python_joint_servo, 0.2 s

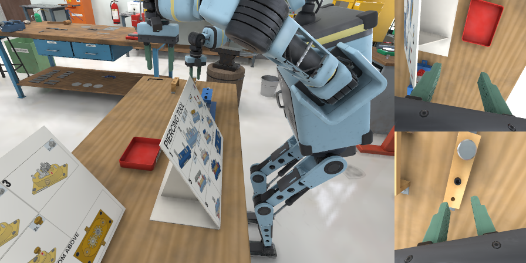R joints 109 56 -88 98 -93 88 -76, 514 -326 932, 1 0 -100, -88 -47 -1, 33. L joints 147 31 -110 75 -62 96 -49, 560 220 1161, -1 0 -100, 100 1 -1, 57. Torso joints 433. Base. Camera 372 885 1380, 7 -83 -56, -99 -12 5
right.servo_j([1.898, 0.978, -1.531, 1.719, -1.626, 1.540, -1.323])
right.gripper.move(0.033)
left.servo_j([2.564, 0.536, -1.915, 1.303, -1.084, 1.681, -0.859])
left.gripper.move(0.057)
torso.move(0.433)
base.move(0.000, 0.000, 0.000)

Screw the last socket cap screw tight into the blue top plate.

right.servo_j([1.897, 0.981, -1.531, 1.716, -1.627, 1.541, -1.362])
